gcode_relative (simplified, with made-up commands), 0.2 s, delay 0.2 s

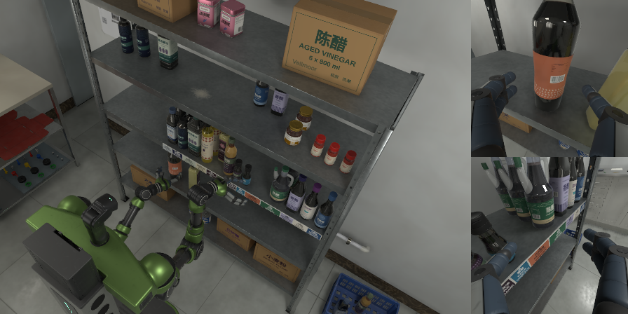R 634 -255 1039, 59 -73 -35, -78 -63 0, 105, tips 0 -61 145, 12 60 147, -12 61 147. L 709 271 723, 92 34 -20, 35 -94 0, 104, tips 0 61 146, 12 -60 147, -12 -59 147. Base. Camera -318 -715 2442, 59 32 -74, 55 -83 8

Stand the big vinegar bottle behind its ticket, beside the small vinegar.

T2 G91 G1 X15.6 Y5.7 Z0.1 A0.0 B0.0 C0.0 S104.4
